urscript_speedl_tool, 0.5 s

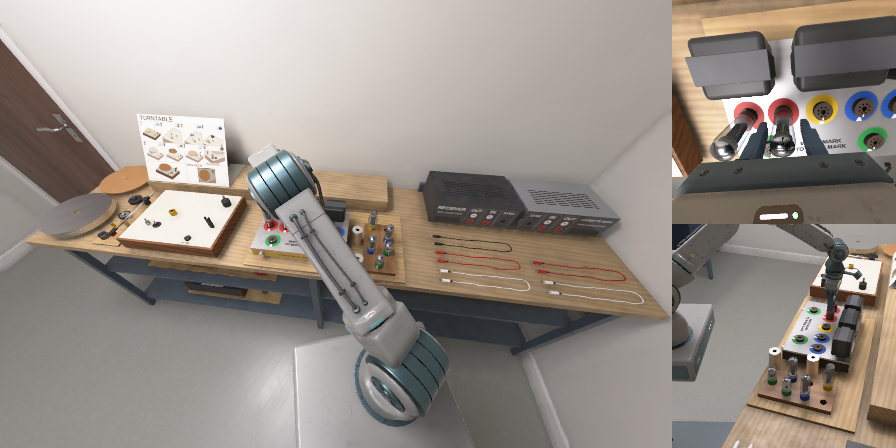R -202 626 607, -1 100 0, 99 1 -13, 46. Base. Head -10 48. Camera 759, 0 74 67, 100 0 0

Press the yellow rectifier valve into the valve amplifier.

speedl(in_tool([0.001, 0.000, -0.011, -0.02, -0.01, 0.00]), a=5)
rq_move(149)
set_base([0.000, 0.000, 0.000])
set_head([0.00, 0.00])
